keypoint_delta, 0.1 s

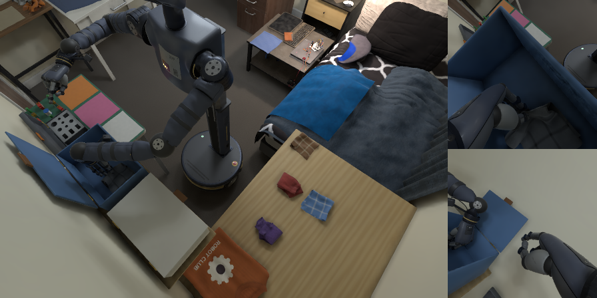R -724 796 644, -17 79 -59, -21 -62 -76, 0, tips 32 78 95, 29 109 121, 5 40 64, -10 37 59, -22 37 54. L -552 1010 391, 34 88 -32, 66 -47 -59, 0, tips 15 -40 125, 22 -52 126, 5 -50 125, -13 -47 121, -28 -49 109. Base. Camera 1310, -3 90 44, 100 3 0

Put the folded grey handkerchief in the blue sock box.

R500500500t500500500m500500500r500500500l500500500 L499506502499500499499500499t505464481i496521490m499509494r500500500l500500500 B500500500
